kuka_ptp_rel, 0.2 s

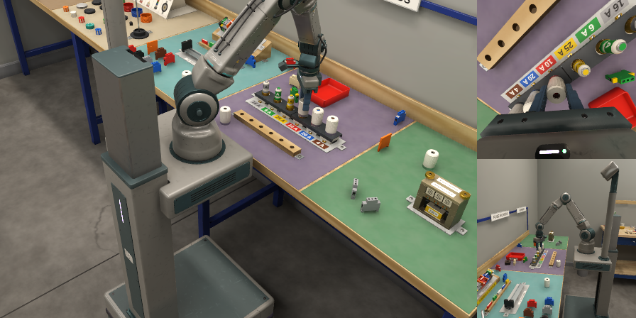R joints 28 34 34 116 -30 38 -122, 508 -7 84, 1 0 -100, 55 84 1, 36. Torso joints 530. Base. Camera -608 -948 968, 52 59 -62, 77 -64 3

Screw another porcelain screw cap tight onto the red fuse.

PTP_REL {A1 -5.11, A2 -1.85, A3 -6.54, A4 0.56, A5 5.35, A6 -1.94, A7 20.95}
GRIP(26.2)
